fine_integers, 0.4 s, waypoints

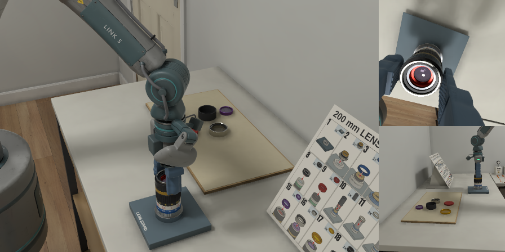R 440 -318 120, -1 -5 -100, 4 -100 5, 56. Base. Camera 172 -1038 757, 33 78 -53, 92 -40 0
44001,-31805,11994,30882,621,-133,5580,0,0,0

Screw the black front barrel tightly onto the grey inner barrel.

43970,-31855,12050,30901,486,-158,6594,20,-12,-4
